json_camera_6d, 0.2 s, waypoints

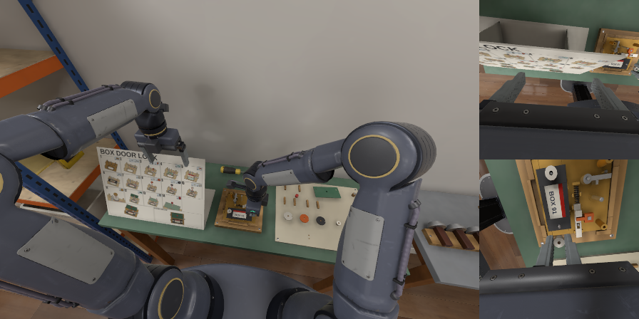R 53 198 691, 0 67 74, 19 -72 66, 17. L -233 3 586, 0 67 74, 99 11 -10, 110. Base. Camera 1589, 0 -67 -74
{"right": {"position": [0.053, 0.198, 0.691], "rotation": [-0.981, -0.143, 0.132, 0.194, -0.725, 0.661], "gripper": 0.017}, "left": {"position": [-0.233, 0.003, 0.586], "rotation": [0.144, -0.733, 0.665, 0.990, 0.107, -0.096], "gripper": 0.110}, "base": [0.000, 0.000, 0.000]}

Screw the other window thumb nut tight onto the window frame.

{"right": {"position": [0.043, 0.209, 0.707], "rotation": [-0.988, -0.117, 0.096, 0.151, -0.734, 0.662], "gripper": 0.009}, "left": {"position": [-0.233, 0.003, 0.586], "rotation": [0.144, -0.734, 0.664, 0.990, 0.107, -0.096], "gripper": 0.110}, "base": [0.000, 0.000, 0.001]}
